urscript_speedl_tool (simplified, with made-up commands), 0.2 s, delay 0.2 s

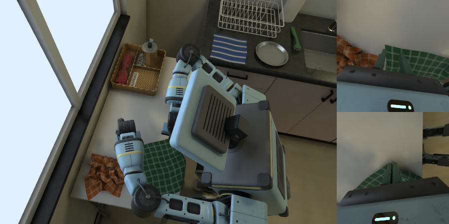R 104 1152 504, 0 100 1, 98 1 -20, 2. L -104 1142 448, 0 100 1, 97 -1 25, 34. Base. Camera 1183, 6 87 50, 100 -7 0

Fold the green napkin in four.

right: speedl(in_tool([0.000, 0.000, 0.000, 0.00, 0.00, 0.00]), a=5)
right: rq_move(247)
left: speedl(in_tool([0.001, 0.000, 0.003, 0.00, 0.00, 0.00]), a=5)
left: rq_move(175)
set_base([0.000, 0.000, 0.00])
